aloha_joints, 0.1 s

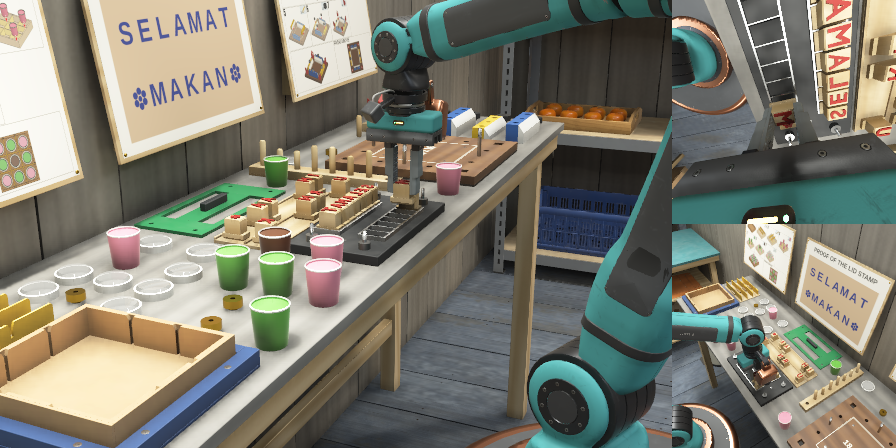R joints 24 -22 129 0 73 70, 386 -145 67, 0 0 -100, 100 -6 0, 27. Camera -34 1165 455, 36 -88 -31, -93 -38 -1
[0.420, -0.387, 2.253, 0.002, 1.274, 1.213, 0.25]

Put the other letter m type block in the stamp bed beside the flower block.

[0.421, -0.378, 2.283, 0.003, 1.234, 1.213, 0.16]
